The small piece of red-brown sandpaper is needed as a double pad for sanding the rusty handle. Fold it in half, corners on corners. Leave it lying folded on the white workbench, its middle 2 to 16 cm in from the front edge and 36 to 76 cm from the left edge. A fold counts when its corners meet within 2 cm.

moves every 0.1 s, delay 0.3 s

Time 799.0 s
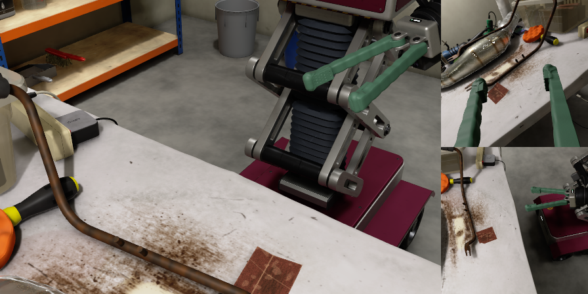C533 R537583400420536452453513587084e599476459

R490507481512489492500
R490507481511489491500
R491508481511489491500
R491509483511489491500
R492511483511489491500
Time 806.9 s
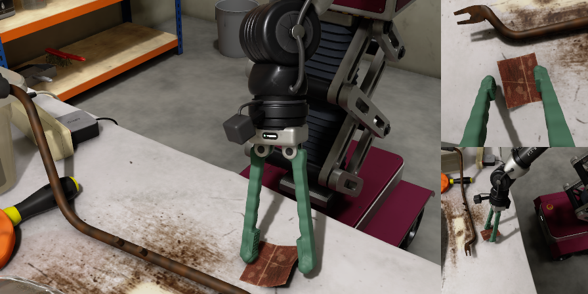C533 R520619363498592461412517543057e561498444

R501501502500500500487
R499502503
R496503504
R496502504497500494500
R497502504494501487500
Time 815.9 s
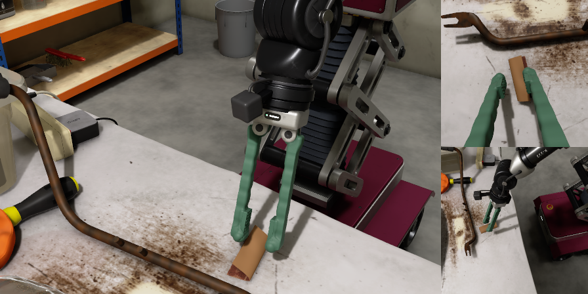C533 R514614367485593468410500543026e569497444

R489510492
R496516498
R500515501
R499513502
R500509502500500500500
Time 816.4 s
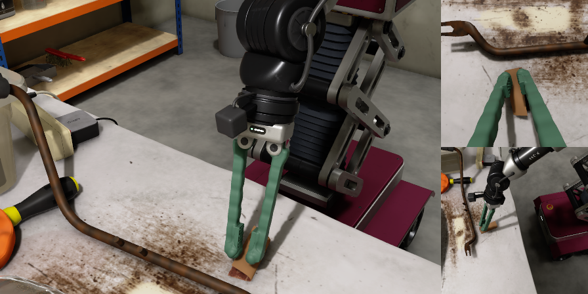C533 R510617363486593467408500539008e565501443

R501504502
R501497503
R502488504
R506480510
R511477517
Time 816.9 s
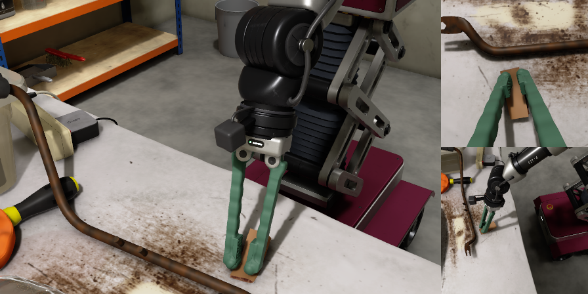C533 R510621363486593467408500540008e564505442

R513486520
R510497520
R505506514
R501510507
R499513503
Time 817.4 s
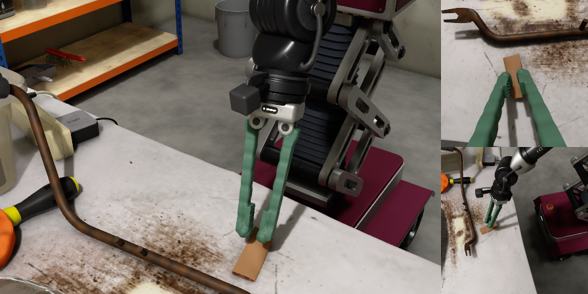C533 R514614371486593467408500539008e567492446

R498514503
R498513503
R499510502
R500507502
R500504503
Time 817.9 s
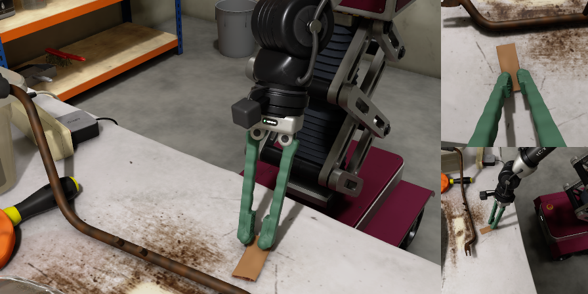C533 R514620372486593467408500540008e565496445

R500497503
R500489502
R500489502
hold
hold
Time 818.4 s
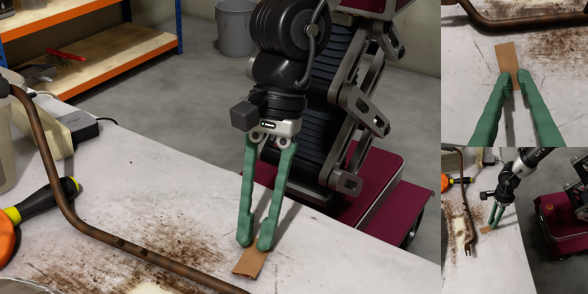C533 R514620372486593467408500539008e565495445

hold
R501491502499500500540
R502484504499500500540
R504475508500500500540
R505469512500500500533
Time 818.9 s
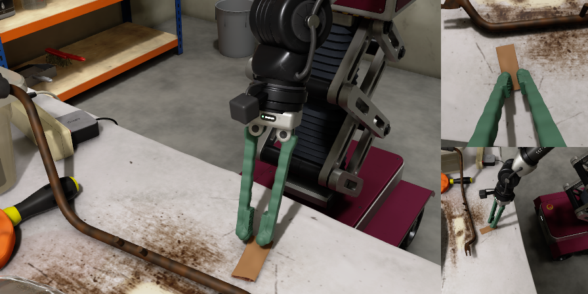C533 R514618373486593467408500539008e566494445

R507464516
R508462520499500500500
R508465520
R508470518499500501500
R506478513
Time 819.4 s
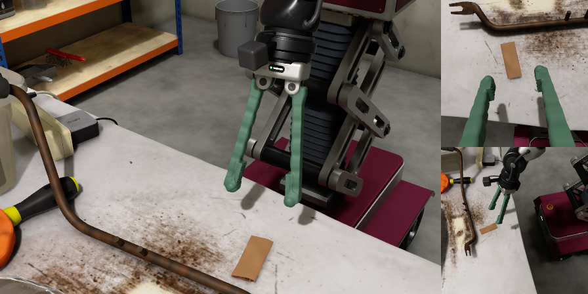C533 R516603378486593466408500539060e569481450

R504485509
R502493505
hold
R501499501
hold
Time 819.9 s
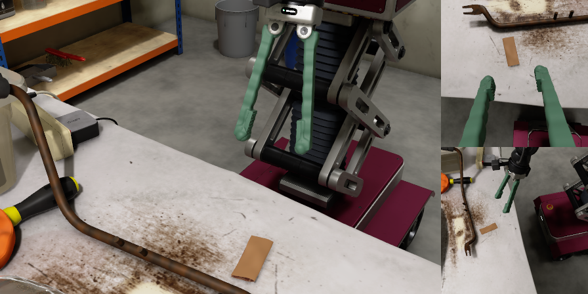C533 R519590385485592465408500539060e572467458

hold
hold
hold
hold
hold
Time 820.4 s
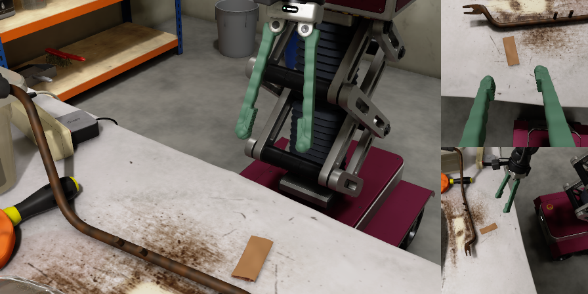C533 R519590385485593465408500539060e573467459

hold
hold
hold
hold
hold
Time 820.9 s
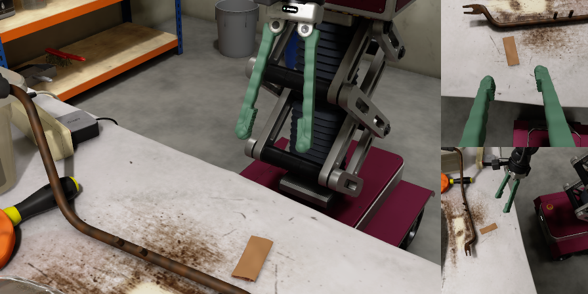C533 R519590385485593465408500539060e573467459

done
